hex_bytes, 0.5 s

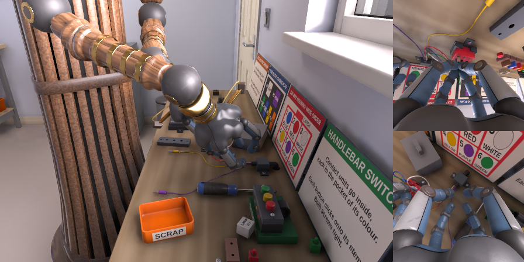R 114 370 653, 52 77 38, -2 46 -89, 36, tips 0 -28 179, 28 0 179, 0 28 179, -28 0 179. L 43 374 792, 56 81 20, -79 43 44, 5, tips 0 12 179, 12 0 179, 0 -12 179, -12 0 179. Base. Camera 1275, -1 43 90, 100 1 0

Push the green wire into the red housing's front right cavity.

800800800800800800D0980080080080080080080080080080080080080A7FD819800800800FFF8008008008008008008008008007F67F4800800800800
